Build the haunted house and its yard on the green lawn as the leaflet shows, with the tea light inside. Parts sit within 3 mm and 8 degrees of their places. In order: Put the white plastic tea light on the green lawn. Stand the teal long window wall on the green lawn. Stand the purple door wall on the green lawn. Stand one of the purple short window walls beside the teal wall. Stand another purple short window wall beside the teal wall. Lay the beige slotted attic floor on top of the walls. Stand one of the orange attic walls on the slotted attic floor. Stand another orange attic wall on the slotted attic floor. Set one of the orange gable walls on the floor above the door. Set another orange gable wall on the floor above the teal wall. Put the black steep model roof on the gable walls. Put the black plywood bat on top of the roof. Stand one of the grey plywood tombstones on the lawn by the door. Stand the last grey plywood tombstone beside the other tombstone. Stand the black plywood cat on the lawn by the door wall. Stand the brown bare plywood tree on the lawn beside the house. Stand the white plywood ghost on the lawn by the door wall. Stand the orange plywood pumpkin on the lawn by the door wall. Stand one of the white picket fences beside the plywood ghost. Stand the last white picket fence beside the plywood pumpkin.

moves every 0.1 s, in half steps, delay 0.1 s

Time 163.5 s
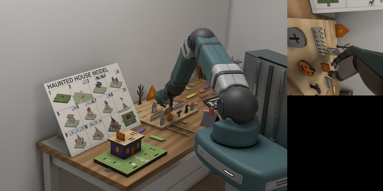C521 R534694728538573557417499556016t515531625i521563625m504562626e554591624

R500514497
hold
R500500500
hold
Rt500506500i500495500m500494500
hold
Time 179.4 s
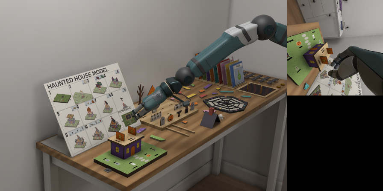C521 R502670643447578534437491423014t515532625i521561626m504562626e618584667

R557498585481528485500
R556498586481528485500
R556498583482528487500
R555498584483528489500
R554500582483530489500
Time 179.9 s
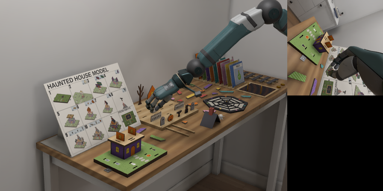C521 R518670664464588530419487442014t515532625i521561626m504562626e624570676

R553500581483530489500
R552500579483530489500
R550498580484530491500
R550498580484530491500
R551498577485532492500
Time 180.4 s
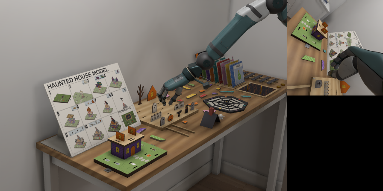C521 R532671684479595523406488468014t515532625i521561626m504562626e630561685

R550500575483532493500
R550500575485532492500
R550500575485530492500
R549500574485532494500
R548498572485532494500
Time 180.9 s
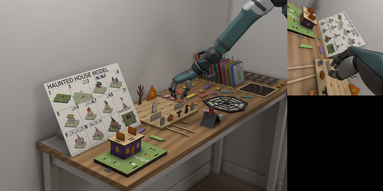C521 R545671702490599513401491496014t515532625i521561626m504562626e636555692

R540500560488526495500
R530500547492520498500
R520500532495514498500
R511500521496508497500
R506500511499504498500
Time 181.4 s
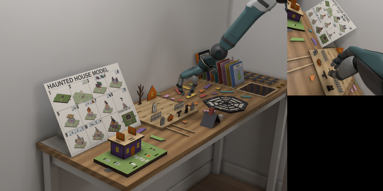C521 R553670713494600505402494516014t515532625i521561626m504562626e641552698

R503500505
hold
hold
hold
B506500500
B515500500
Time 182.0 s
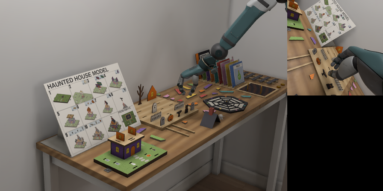C521 R554670714495600505402494517014t515532625i521561626m504562626e641552698

B527500501
B538500501
B548500501
B556500501
B562500502
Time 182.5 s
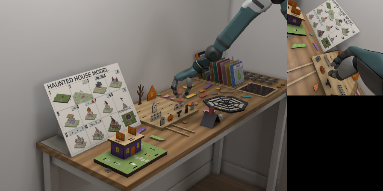C521 R545670703495600505402494517014t515532625i521561626m504562626e632552686

B567500502
B570500501
B571500501
B570500501
B567500502
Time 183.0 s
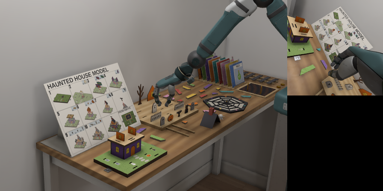C521 R524670675495600505402494517014t515532625i521561626m504562626e610552659

B562500501
B555500501
B546500501
B537500501
B527500501
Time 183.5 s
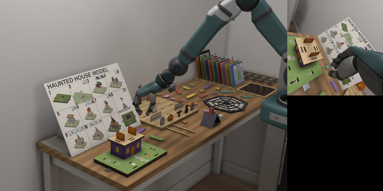C521 R505671650495600505401494516014t515532625i521561626m504562626e592552635

B515500500
hold
hold
hold
hold
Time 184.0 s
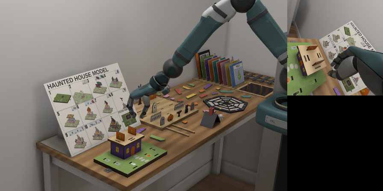C521 R500670645495600505401494516014t515532625i521561626m504562626e587552629

hold
hold
R500476500t500498500i500502500m500501500
R500450500
R499420503
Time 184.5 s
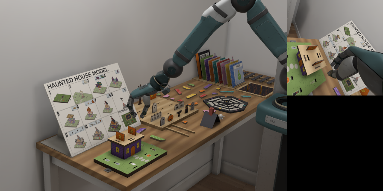C521 R500669645495600505401494516014t515532625i521562626m504562626e588551629

R498408510500502500500
R494422540500508500500
R488448572500514500500
R483476597500516500500
R482492607500518500500
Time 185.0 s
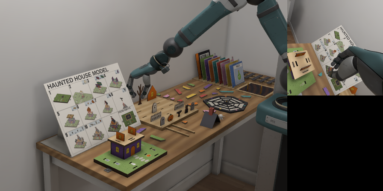C521 R499650652495600505402494521017t515530625i521563626m504563626e597545629

R483500609500518500500
R483500609500518500500
R484500610500516500500
R485500609502516499500
R485500609502516499500
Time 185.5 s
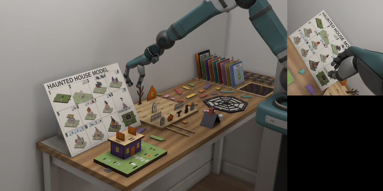C521 R494649679496600505407495536017t515530625i521563626m504563626e592551639

R485500609501514502500
R484500610501514502500
R483500609501514502500
R485500608501514502500
R485500608501512502500
